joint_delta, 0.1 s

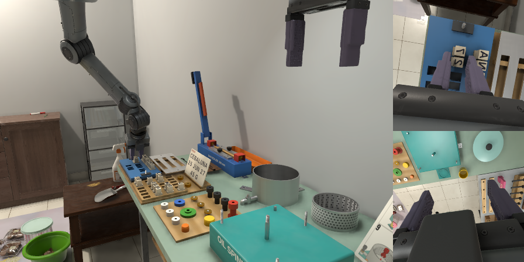R joints -27 118 4 127 -55 5 137, 339 -413 460, 0 0 -100, 0 -100 0, 94. L joints -4 47 -48 79 -18 -63 -22, 236 462 64, 0 50 -87, 100 0 0, 27. Torso joints 733. Base. Camera -26 -740 455, 41 88 -23, 90 -43 -2

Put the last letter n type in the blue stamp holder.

R501500499500499500499500 L485509523539477475513500 B500500500
